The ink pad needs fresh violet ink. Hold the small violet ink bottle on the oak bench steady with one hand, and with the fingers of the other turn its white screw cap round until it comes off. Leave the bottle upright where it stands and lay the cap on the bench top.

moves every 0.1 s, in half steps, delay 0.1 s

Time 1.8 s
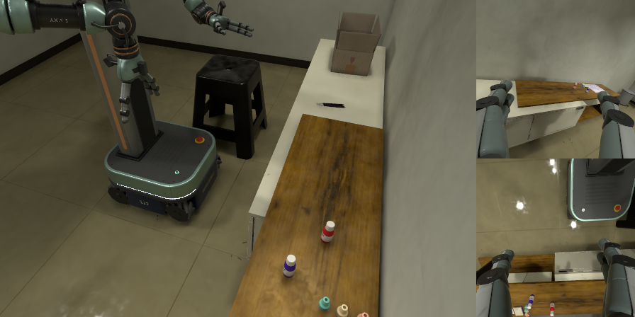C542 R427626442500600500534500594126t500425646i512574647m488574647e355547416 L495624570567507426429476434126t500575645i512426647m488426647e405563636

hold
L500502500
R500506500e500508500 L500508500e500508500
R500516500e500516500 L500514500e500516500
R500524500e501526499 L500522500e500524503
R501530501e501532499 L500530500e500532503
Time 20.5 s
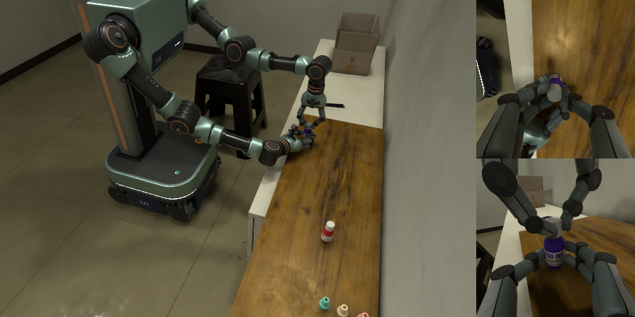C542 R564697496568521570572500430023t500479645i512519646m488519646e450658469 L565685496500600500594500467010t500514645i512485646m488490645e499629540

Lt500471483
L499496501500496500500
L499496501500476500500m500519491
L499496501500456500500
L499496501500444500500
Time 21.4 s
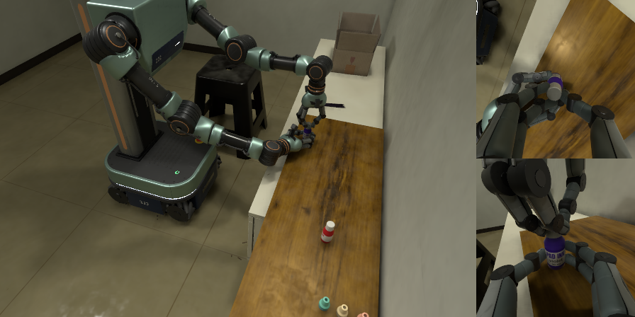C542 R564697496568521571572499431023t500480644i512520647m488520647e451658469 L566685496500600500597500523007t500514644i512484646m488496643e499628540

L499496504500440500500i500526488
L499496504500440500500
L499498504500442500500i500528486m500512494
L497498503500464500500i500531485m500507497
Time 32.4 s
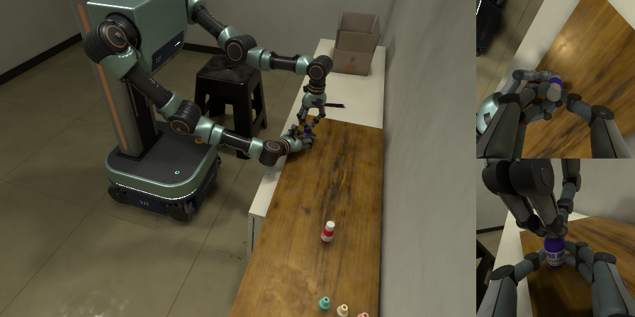C542 R564697496568520571572500431023t500479644i512519647m488519647e451657469 L566685496500600500594500533009t500514645i512485647m488491645e499628540

L497496503500442500500i500526488m500517492
L497496503500444500500
L499498501500464500500m500520491
Rt500526489i500473487m500474488 L499498501500484500500
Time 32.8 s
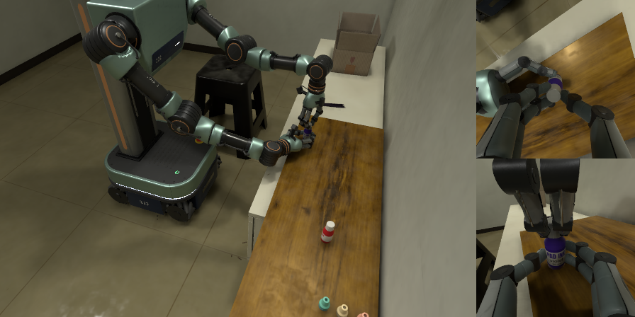C542 R564697496568520571572500431023t500480644i512520647m488520647e451657469 L566684497500600500577500563009t500514644i512485647m488489646e499628540

hold
hold
L499498501501476499500
L497498503501452499500
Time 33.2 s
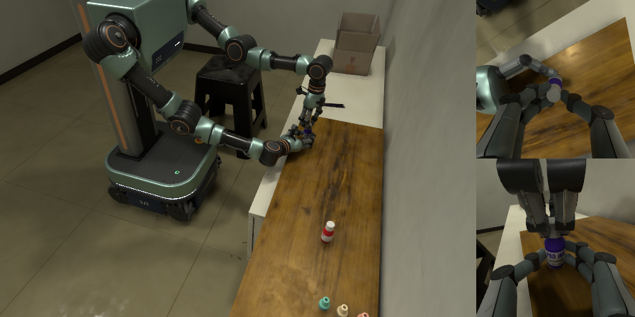C542 R564697496568520571572500431023t500480644i512520647m488520647e451657469 L566684497500600500572500569009t500514644i512485647m488489646e499628540

L497498503500442500500
L497498503500446500500i500527487m500519491
Rt500528487i500475488m500476489 L497498503500466500500
Lt500477488i500523489m500514493
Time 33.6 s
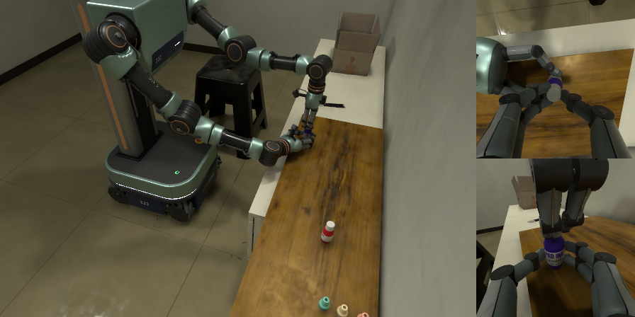C542 R564697496568520570572500430023t500479645i512519646m488519646e451658469 L566684497500600500544500590009t500514644i512485647m488490646e499629540

L499498501500498500500t500480490i500520491m500511495
hold
L497498500500492500500
L496498502500456500500
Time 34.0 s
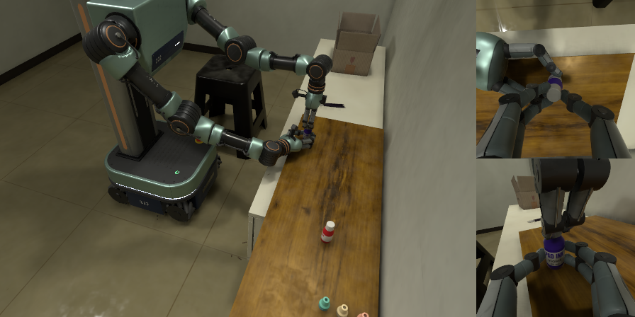C542 R564697496568520570572500430023t500479645i512519646m488519646e451658469 L566684497501600500541500591010t500514645i512485647m488490646e499629540

L496496502501416501500
R497502500 L497496503501396501500
R497500500 L496498502500394500500
L496498502500390500500
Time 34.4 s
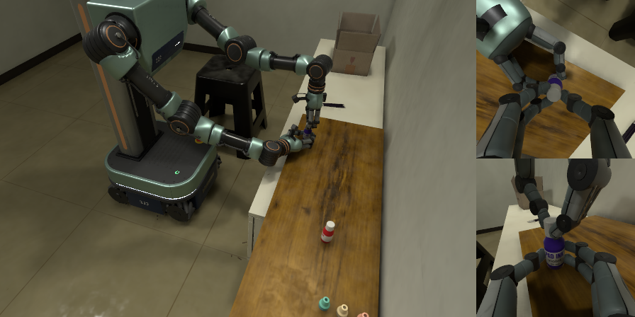C542 R564697496568521570571500430023t500479645i512519646m488518646e451658469 L566684497500600500474500597010t500514645i512485647m488490646e499629540

R497498500 L496496502500392500500
L496496502500392500500
L496496502500390500500
L497496500500392500500
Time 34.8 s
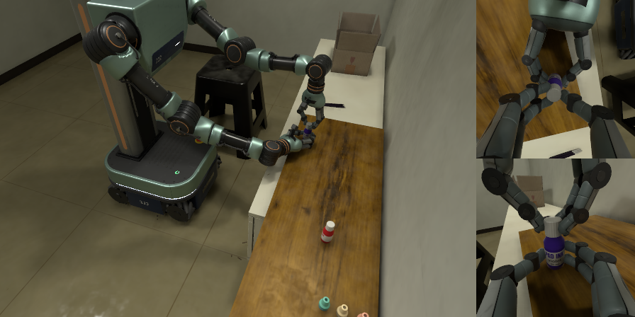C542 R564697496568521570571500430023t500479645i512519646m488518646e450658469 L565684497500600500413500549010t500514645i512485647m488490646e498630540

L497496500500392500500
L496496499500392500500
L497496497500390500500t500478489i500522490m500512495
L499496499500390500500t500477488i500523489m500514494
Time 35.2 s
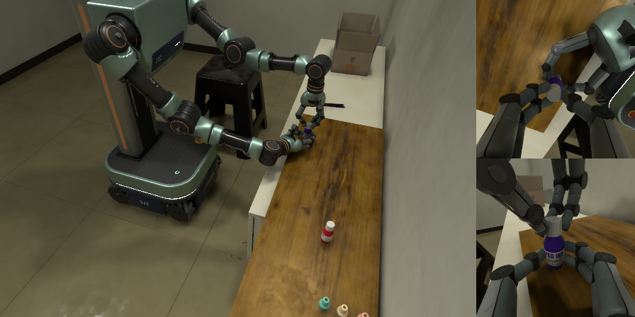C542 R564697496568521570571500430023t500479645i512519646m488518646e450658469 L565684497499600500404500472010t500514645i512485647m488490646e498630540

L499496499500392500500t500476487i500524488m500515493
L499496499500392500500t500473485i500526487m500517492
L499496499500390500500t500472484i500527486m500518491
L500496500500392500500
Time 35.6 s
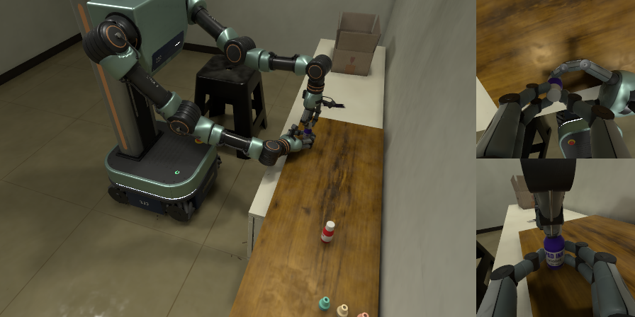C542 R564697496568521570571500430023t500479645i512519646m488518646e450658469 L565684496499600500452500412009t500514645i512485647m488490646e498629540

L501496499499390499500
L501496499500390497500
L500496500500392500500
L501496501500392500500
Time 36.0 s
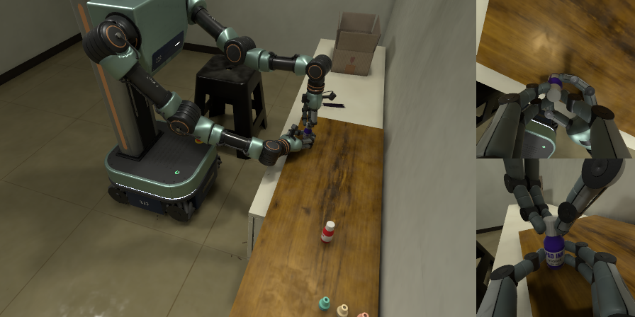C542 R564697496568521570571500430023t500479645i512519646m488519646e450658469 L565684496500600500529500404009t500514644i512485647m488490646e498629540

L501496501500398500500
L500496503500436500500
L500496503500476500500
hold
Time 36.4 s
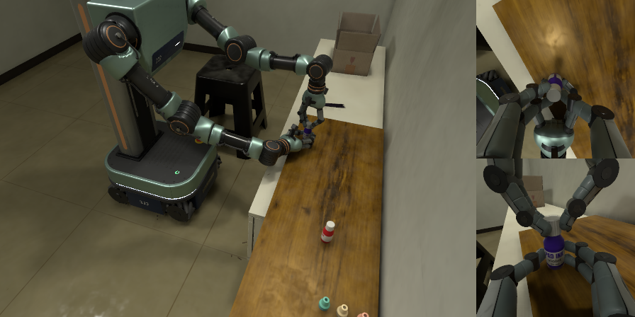C542 R564697496568521570571500430023t500479645i512518646m488519646e450658469 L565684496499600500571500429009t500514644i512485647m488490646e499628540

hold
Lt500478489i500521490m500513494
Lt500492497i500508497m500505498
Lt500501500i500499500m500499500
Lt500502500i500498500m500498500
Lt500503500i500497500m500497500
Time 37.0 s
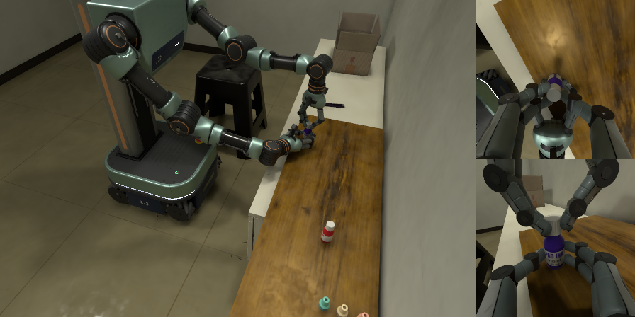C542 R564697496568521570571500430023t500479645i512519646m488518646e450658469 L565684496499600500571500429012t500515645i512483647m488489646e499628540

Lt500504500i500496500m500496500
Lt500508500i500494499m500489500
Lt500506500m500487501
Li500497499m500487500
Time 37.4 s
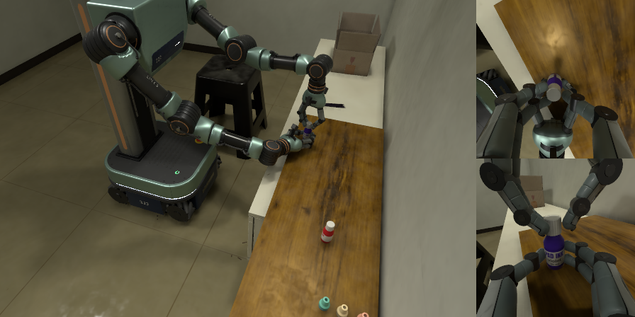C542 R564697496568521570571500430023t500479645i512518646m488518646e450658469 L566684496500600500571500429023t500521645i512479647m488483646e499628540

Lm500495501
L497500500500508500500i500501500m500500501
L497500500500546500500m500503500
L497498500500588500500
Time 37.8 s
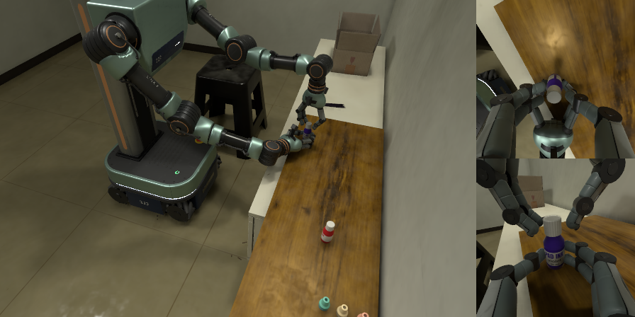C542 R564697496568521570571500430023t500479645i512518646m488518646e450658469 L565684496500600500567500425030t500523645i512477646m488475647e499628540

L499496501499610499500
L497498503499612499500
L497500503500614500500
L497498503500614500500
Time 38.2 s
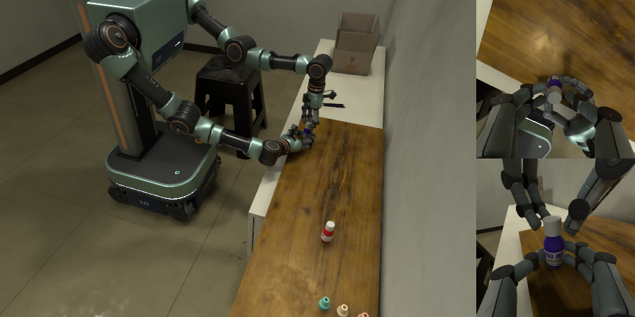C542 R564697496568521570571500430023t500479645i512518646m488518646e450658469 L565684496500600500494500400029t500523645i512478646m488477646e499629540

L499496501500614500500
L497498503500616500500
L497498503500612500500
L497500503500614500500
